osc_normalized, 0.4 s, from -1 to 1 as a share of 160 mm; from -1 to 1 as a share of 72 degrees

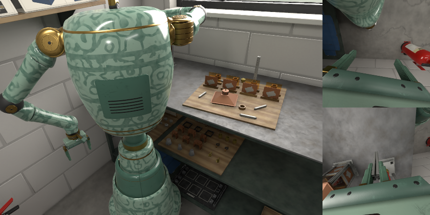R 495 -166 1055, 0 -1 -100, -71 70 0, 16. L 131 324 646, 0 1 -100, -56 83 1, 110. Base. Camera -825 -51 1497, 84 -9 -54, -14 -99 -6

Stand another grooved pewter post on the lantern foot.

[0.055, 0.544, 0.001, 0.004, 0.001, -0.012, 1.00, 0.000, 0.000, 0.000, 0.000, 0.000, 0.000, -1.00, 0.000, 0.000, 0.000]
